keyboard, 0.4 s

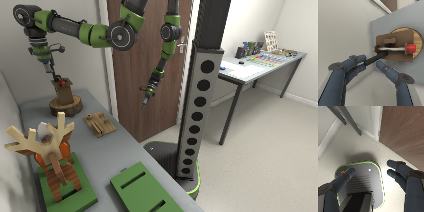R -84 660 1084, -32 95 -2, 16 7 98, 70, tips 0 -44 145, 12 43 146, -12 43 146. L -507 271 759, -28 77 58, 33 64 -70, 20, tips 0 19 146, 12 -19 147, -12 -18 147. Base. Camera 1312, 3 52 85, 100 -5 0

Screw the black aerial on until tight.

L> d6 w2 q46 x1
